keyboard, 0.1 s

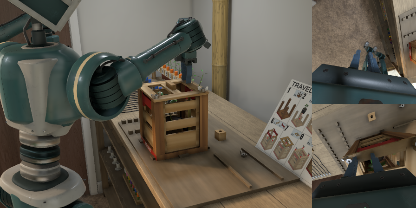R 106 370 1346, 0 100 1, 26 1 -97, 39. L -469 310 1442, 0 100 -1, 94 0 -34, 22. Base. Camera 638, -1 33 94, 100 4 0

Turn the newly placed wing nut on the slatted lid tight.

R> a6 w5
